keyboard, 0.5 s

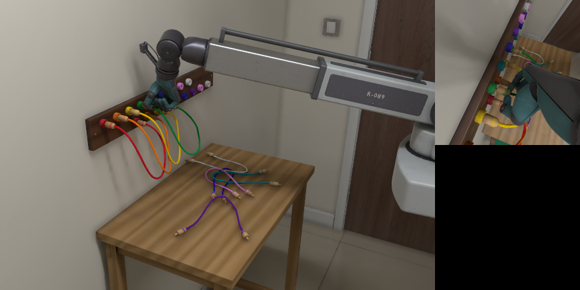R -198 473 1274, -57 80 -19, 44 49 75, 0, tips 17 37 103, 19 60 104, 7 32 74, -8 28 67, -17 30 59. Base. Camera 784, 0 42 91, 100 -1 0

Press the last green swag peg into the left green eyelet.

> a4 w1 thumb 1 7 -5 index 1 -6 -5 middle 0 0 -1 ring 0 0 -2 little 0 1 0
